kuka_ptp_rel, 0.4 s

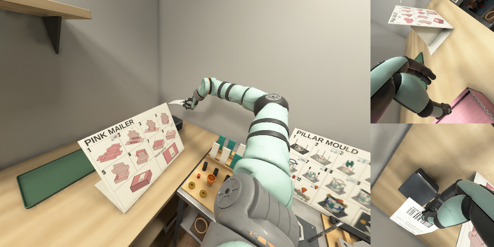R joints 37 110 -40 75 -74 56 -31, 507 -656 251, 96 -8 -25, -25 2 -97, 0, tips 13 35 104, 18 42 106, 4 44 105. L joints 74 89 -62 125 122 -53 -15, 427 197 167, 15 -1 -99, -25 97 -4, 49, tips 13 -8 104, 17 -70 105, 3 -70 105. Torso joints 240. Base. Head -54 27. Camera 115 -75 537, 46 -72 -53, -80 -59 11

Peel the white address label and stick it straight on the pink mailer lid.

R: PTP_REL {A1 8.33, A2 -0.95, A3 7.27, A4 0.43, A5 -11.23, A6 13.71, A7 0.03}
L: PTP_REL {A1 -0.04, A2 0.07, A3 0.02, A4 0.01, A5 0.06, A6 0.03, A7 -0.10}
L: GRIP(49.0)
